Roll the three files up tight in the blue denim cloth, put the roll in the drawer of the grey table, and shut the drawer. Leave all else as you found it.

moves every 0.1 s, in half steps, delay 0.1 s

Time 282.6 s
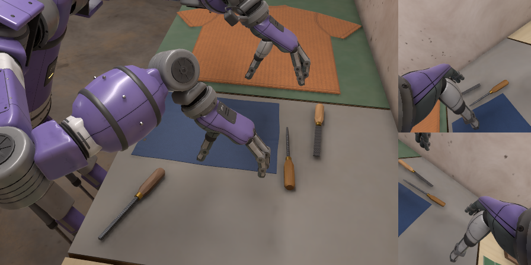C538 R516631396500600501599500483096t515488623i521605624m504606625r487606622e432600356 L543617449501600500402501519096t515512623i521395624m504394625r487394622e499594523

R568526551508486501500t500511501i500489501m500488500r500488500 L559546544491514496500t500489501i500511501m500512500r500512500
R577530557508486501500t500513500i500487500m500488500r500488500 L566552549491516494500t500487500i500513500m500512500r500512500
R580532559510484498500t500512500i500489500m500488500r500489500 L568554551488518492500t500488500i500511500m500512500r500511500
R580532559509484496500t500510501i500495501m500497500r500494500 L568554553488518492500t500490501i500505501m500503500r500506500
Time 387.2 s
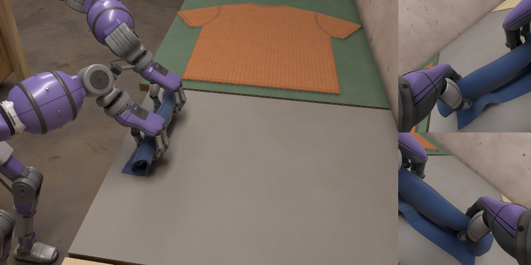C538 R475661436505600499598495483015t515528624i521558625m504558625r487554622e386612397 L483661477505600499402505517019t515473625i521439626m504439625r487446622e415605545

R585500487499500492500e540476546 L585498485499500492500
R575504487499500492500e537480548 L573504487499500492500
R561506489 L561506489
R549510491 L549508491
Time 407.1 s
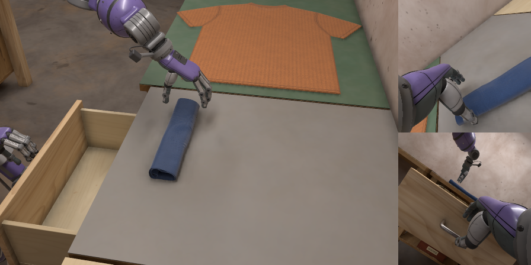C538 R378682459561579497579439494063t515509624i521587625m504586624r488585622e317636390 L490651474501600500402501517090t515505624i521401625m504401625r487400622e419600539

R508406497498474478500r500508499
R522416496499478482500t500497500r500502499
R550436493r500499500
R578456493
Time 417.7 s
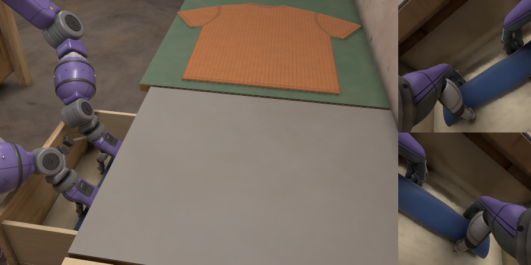C538 R430715430494600501598506483078t515502625i521595624m504594624r488589622e353634392 L437715471494600501402494517075t515498624i521407625m504409626r488411622e396631540

Ri500497501m500498501
Rm500496501 Li500501500
Ri500496501m500497501
R500498500i500498501
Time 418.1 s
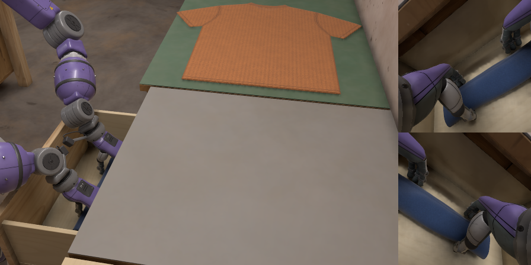C538 R430715430494600501598506483075t515502624i521592625m504592625r487592621e353634392 L437715471494600501402494517075t515498624i521408626m504409625r488408622e396631540

L500498500
hold
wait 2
R500498500 L500498500
hold
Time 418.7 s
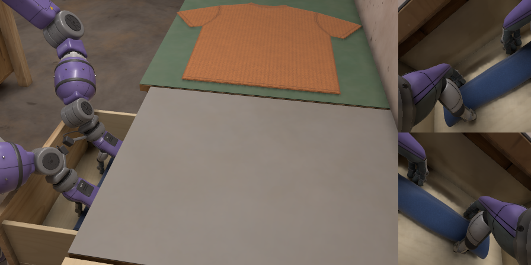C538 R430715430494600501598506483074t515502624i521591626m504591625r487592621e353634392 L437715471494600501402494517075t515498624i521408626m504409625r488408622e396631540

R500494500 L500494500
R500476500 L500476500
R496454499 L496454501
R486440502500500502500e496478468 L486442502500500502500
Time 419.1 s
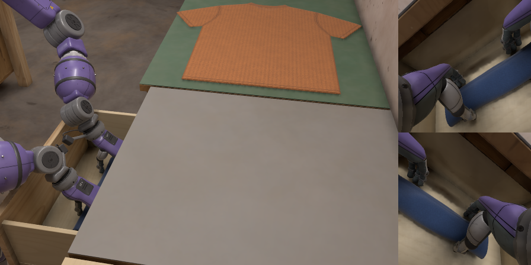C538 R430711430494600501598506483074t515502624i521591626m504591625r487592621e352632390 L437711471494600501402494517075t515498624i521408626m504409625r488408622e397630543

R476436504501500504500 L476438504501500504500
R463430507501500506500 L465428506503500506500e512478532
R453424508 L455422508e511478530
R463412507500500498500 L461412507500500498500e511478530
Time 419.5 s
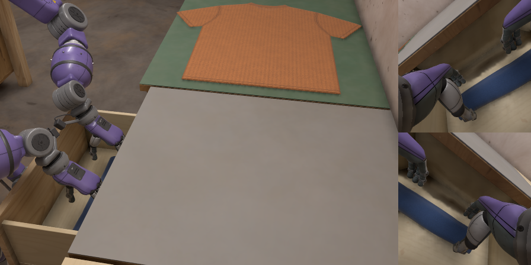C538 R424697431492600502598509483074t515502624i521591626m504591625r487592621e350627382 L431697472492600501402492517075t515498624i521408626m504409625r488408622e399626549

R476404504498500490500 L476406504498500490500e510480525
R488400502498500486500 L488400502498500486500e513478518
R492402501497500484500 L492402501497500484500e514478512
R494410501497500484500 L494410501497500484500e516480507
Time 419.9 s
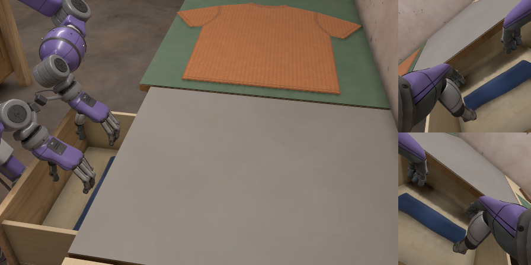C538 R419676432500600501598501483074t515502624i521591626m504591625r487592621e347622376 L426676473499600500401499517075t515498624i521408626m504409625r488408622e402621554

R496424501498500486500 L496422499498500486500
R498438500498500490500 L498438500500500490500
R498458500499500492500 L498458500501500494500
R498480500 L498480500499500496500
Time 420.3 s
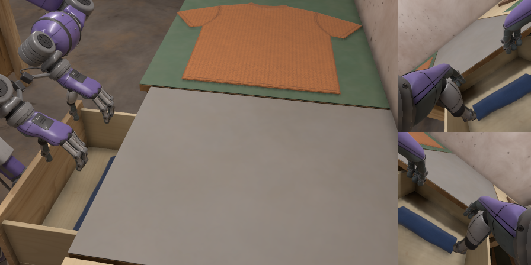C538 R419661432509600499598491483074t515502624i521591626m504591625r487592621e347619374 L426661473509600499402509517075t515498624i521408626m504409625r488408622e404619554

hold
L500500500
hold
hold
hold
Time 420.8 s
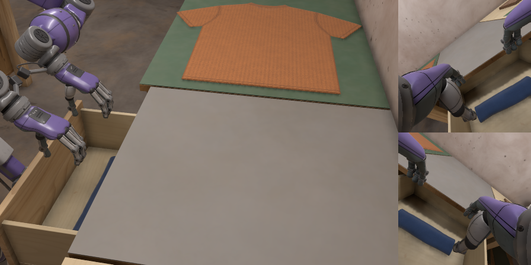C538 R419660432510599499598490483074t515502624i521591626m504591625r487592621e347619374 L426659473510599498402510517075t515498624i521408626m504409625r488408622e404619554

R486502511498498490500t500506500i500496500m500494500r500494500 L507498527499500496500
R471502519496498478500t500512500i500490500m500489500r500488500 L516494558498500490500e485478564
R456502530495496468500t500513500i500489500m500488500r500487500 L521490584497500484500e473466590
R449504533495496462500t500511500i500489500m500488500r500488500 L522488594497500482500e463458600
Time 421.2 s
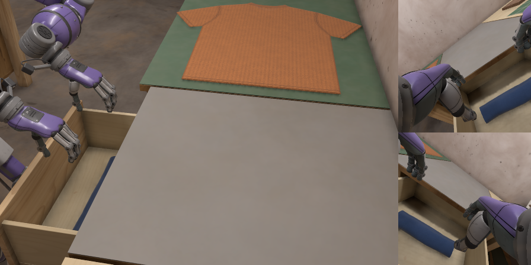C538 R414660435524597496596476485054t515513624i521582626m504581625r487581621e341621374 L429658484517599497403517517075t515498624i521408626m504409625r488408622e401615565

R447506536495496460500t500510500i500489500m500488500r500488500 L522490590497500482500e457458593
R447506534495496462500t500509500i500488500m500488500r500488500 L522492579497500484500
R449506535495496462500t500509500i500487500m500488500r500488500e450522517 L517494560498500488500
R449506533493496461500t500509500m500495500r500495500e455520520 L511494543499500492500
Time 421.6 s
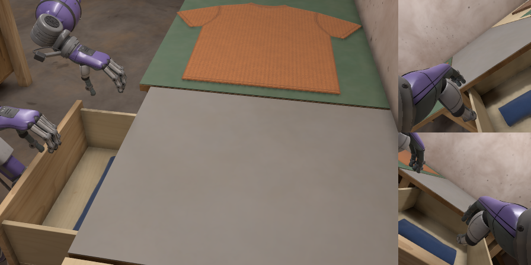C538 R404661442550587494586450488028t515524624i521568626m504566626r487566622e329626378 L434656500527596495405528517075t515498624i521408626m504409625r488408622e392607582

R447508536493496461500t500509500i500493500m500494500r500495500e457522524 L506498523
R441510537495494460500t501503499i500496499m500497499
R430518541496494464500t501513496i500489497m500493498
R420528544496496468500t500502500i500499500m500499500
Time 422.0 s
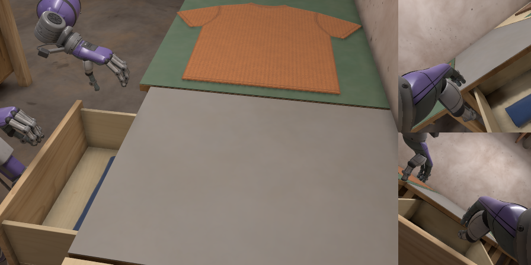C538 R392662450572569494569428494011t515534623i521558625m504560625r487561622e319631383 L434656503529596495406529517075t515498624i521408626m504409625r488408622e391605585

R430544539498498478500t500506499i500497499m500499500
R448562529500498488500t499495502i500504501m500502501e486524537
R474582515500498500500t500497501e501522530
R499590504499498508500e508520525
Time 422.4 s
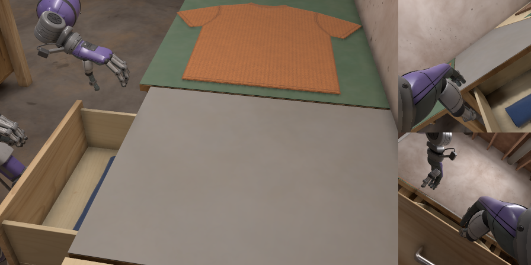C538 R380675457579562494561421495010t515534624i521559625m504560625r487561621e315636391 L434656503529596495406529516075t515498624i521408626m504409625r488408622e391605585

R516572497500500510500e513514518
R528546495501500508500
R539524493501500506500
R551510491
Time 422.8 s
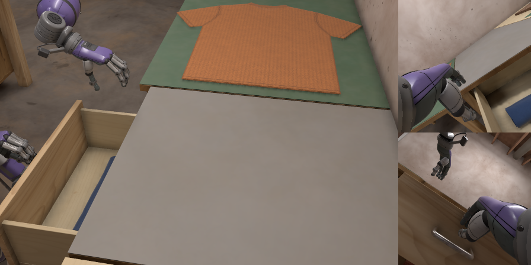C538 R386686456575565495565424495012t515533624i521560625m504560625r487561621e319638394 L434656503529596495406529516075t515498624i521408626m504409625r488408622e391605585

R561502489
R576498485500504500500
R594502482m500508503
R602502480500504502500m500510504r500504501e551504499
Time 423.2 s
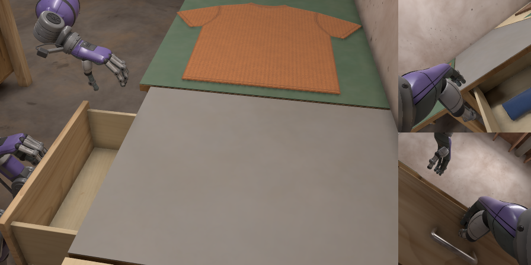C538 R398686454575565494565424494008t515533624i521560625m504553622r488558621e324639395 L434656503529596495406529516075t515498624i521408626m504409625r488408622e391605585

R604502480m500511504e555504501
R602500480500504502500m499512505r500504502e554504505
R602500480m499513505
R602500480498504500500m499514505r499504501
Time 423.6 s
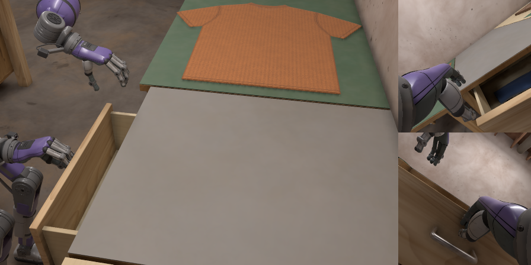C538 R417686450575566492565425492009t515533624i521560625m504555623r488560622e334640396 L434656503529596495406529516075t515498624i521408626m504409625r488408622e391605585

R600500481m499514505
R596498481500504502500m499515505
R580498482m499516505
R564498485m499516505r500501500e540494507
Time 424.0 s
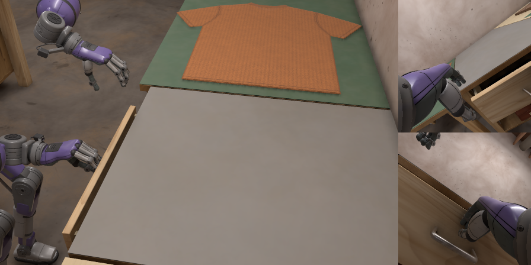C538 R434687448574566490565425491010t515533624i521560625m504557624r487563622e343641399 L434656503529596495406529516075t515498624i521408626m504409625r488408622e391605585

R553498487m499516505e535494504
R545498488m499517504r500499500e527496503
R539498489m499517504e521498504
R535496490m499517504r500498500e521496504
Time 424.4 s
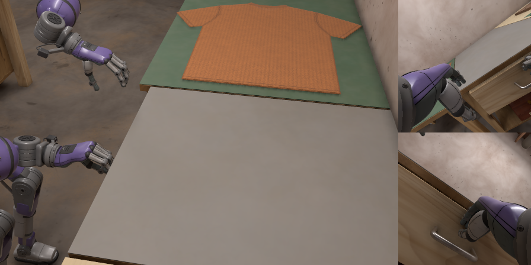C538 R442687446574566490565425491011t515533624i521560625m504558624r487562622e347641400 L434656503529596495406529516075t515498624i521408626m504409625r488408622e391605585

R527496491m499518505
R519496493
Rm499519505
Rm499519505
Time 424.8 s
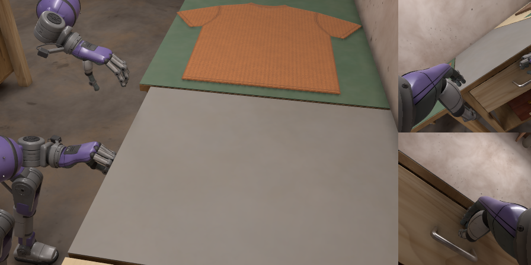C538 R443687446574566490565425491010t515533624i521560625m504558625r487561622e349640401 L434656503529596495406529516075t515498624i521408626m504409625r488408622e391605585

Rm499520505
hold
Rm499521505 L504502499
hold
Rm498522505 L504502499
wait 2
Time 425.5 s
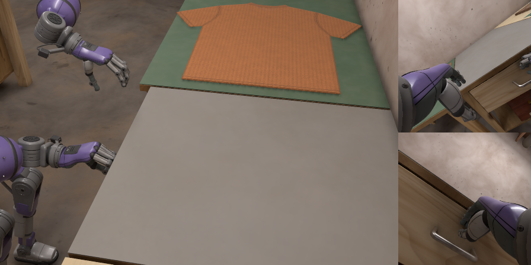C538 R443687446574566490565425491011t515533624i521560625m504558625r487561622e349640401 L435656503529596495406529516075t515498624i521408626m504409625r488408622e391605585

Rm499523505
R502492489t500494500i500506500m499530504r500506500
R482488481501502504500t500488500i500512500m499537502r500510500
R458480471501502508500t500484500i500516500m499542498r500515500
R437476464502502510500t500483500i500517500m500536495r500517500
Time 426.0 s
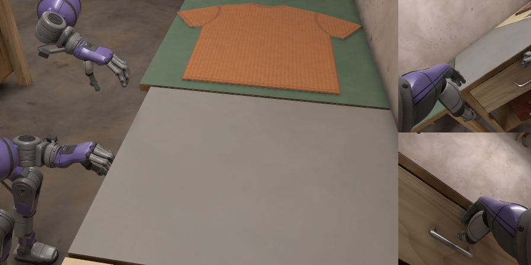C538 R438685443572568490567427490041t515522624i521571625m504584627r487571622e345639397 L435656503529596495406529516075t515498624i521408626m504409625r488408622e391605585

R422472463502502510500t500487500i500513500m500525494
R415476466500502512500m500498500r500508500e449468442
R422478469500502510500m500485502e457466449
R430482472502502510500m500482503e460468456
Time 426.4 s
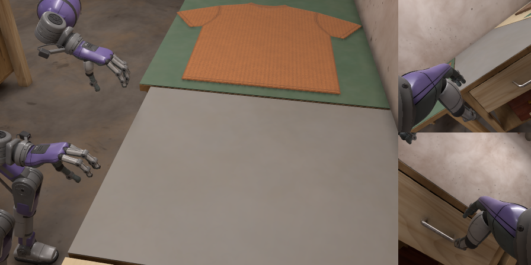C538 R421680436567574489573432488066t515510624i521584625m504598624r487584622e334633385 L435656503529596495406529516075t515498624i521408626m504409625r488408622e391605585

R443486477501502508500m500486501
R458488483
R476492490500500502500
hold
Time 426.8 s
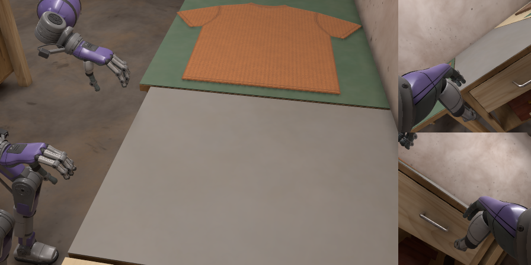C538 R412678432564576489575435487060t515509624i521584625m504585625r487585622e328628379 L435656503529596495406529516075t515498624i521408626m504409625r488408622e391605585

hold
hold
hold
hold
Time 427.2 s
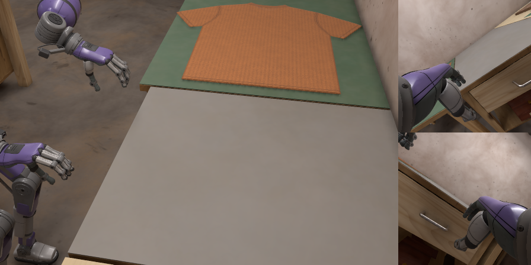C538 R412678432564576489575435487060t515509624i521584625m504584625r487585622e328628379 L435656503529596495406529516075t515498624i521408626m504409625r488408622e391605585

hold
hold
hold
hold
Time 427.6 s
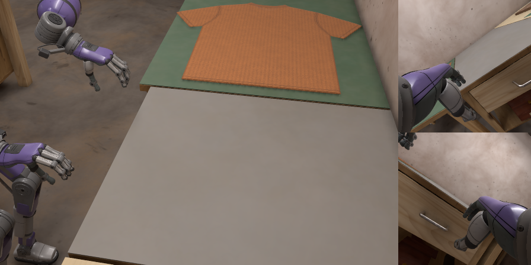C538 R412678432564576489575435487060t515509624i521584625m504584625r487585622e328628379 L435656503529596495406529516075t515498624i521408626m504409625r488408622e391605585

done
